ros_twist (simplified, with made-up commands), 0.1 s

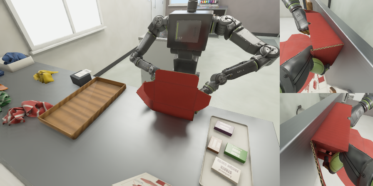R 561 -64 895, 87 -15 -47, 16 99 -2, 0, tips 16 36 107, 19 49 108, 6 46 62, -10 43 56, -22 41 51. L 558 153 890, 76 10 -65, -9 99 5, 12, tips 15 -39 122, 21 -66 125, 4 -65 125, -12 -64 122, -27 -65 109. Base. Camera 1168 131 1450, -71 -36 -60, -41 91 -6

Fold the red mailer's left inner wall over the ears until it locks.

right_twist: {linear: {x: 0.000, y: 0.000, z: 0.000}, angular: {x: 0.00, y: 0.00, z: 0.00}}
right_gripper: {position: 0.000}
right_thumb: {thumb_x: 0.000, thumb_y: 0.000, thumb_z: 0.000}
right_index: {index_x: 0.000, index_y: 0.000, index_z: 0.000}
right_middle: {middle_x: 0.000, middle_y: 0.000, middle_z: 0.000}
right_ring: {ring_x: 0.000, ring_y: 0.000, ring_z: 0.000}
right_little: {little_x: 0.000, little_y: 0.000, little_z: 0.000}
left_twist: {linear: {x: 0.000, y: 0.000, z: 0.000}, angular: {x: 0.00, y: 0.00, z: 0.00}}
left_gripper: {position: 0.002}
left_thumb: {thumb_x: -0.015, thumb_y: 0.106, thumb_z: 0.046}
left_index: {index_x: 0.005, index_y: -0.060, index_z: 0.015}
left_middle: {middle_x: 0.000, middle_y: -0.040, middle_z: 0.010}
left_ring: {ring_x: 0.000, ring_y: 0.000, ring_z: 0.000}
left_little: {little_x: 0.000, little_y: 0.000, little_z: 0.000}
cmd_vel: {linear: {x: 0.000, y: 0.000}, angular: {z: 0.00}}
